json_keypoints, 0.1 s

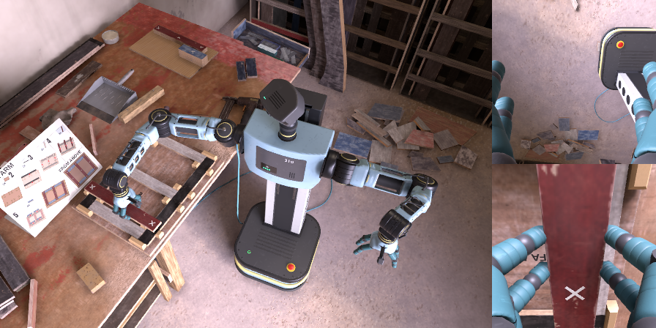R 418 -532 917, 0 1 -100, 99 -17 0, 43, tips 19 -28 130, 19 31 131, -19 30 131, -19 -29 131. L 309 422 1043, 0 0 -100, 0 -100 0, 112, tips 19 66 131, 19 -66 131, -19 -66 131, -19 66 131. Base. Camera 1016 231 2382, -54 -22 -81, -37 93 -1
{"right": {"points": [417.4, -532.3, 1037.0, 386.7, -526.4, 917.0, 448.3, -537.0, 917.0], "thumb": [18.9, -28.0, 130.1], "index": [18.6, 30.7, 130.8], "middle": [-18.6, 30.2, 130.9], "ring": [-18.6, -28.6, 130.7]}, "left": {"points": [309.5, 421.6, 1162.8, 309.2, 355.7, 1042.9, 309.3, 487.4, 1042.8], "thumb": [18.6, 66.0, 131.1], "index": [18.6, -66.1, 131.0], "middle": [-18.6, -66.1, 131.0], "ring": [-18.6, 66.0, 131.1]}, "base": [0.0, 0.0, 0.000]}

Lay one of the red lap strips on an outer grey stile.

{"right": {"points": [440.0, -548.9, 1006.9, 416.5, -545.9, 886.8, 464.0, -553.7, 887.0], "thumb": [18.9, 6.0, 116.0], "index": [19.6, -21.3, 98.8], "middle": [-18.6, -21.6, 98.9], "ring": [-18.6, 20.5, 101.6]}, "left": {"points": [310.0, 421.5, 1162.7, 309.6, 355.6, 1042.7, 309.7, 487.3, 1042.7]}}
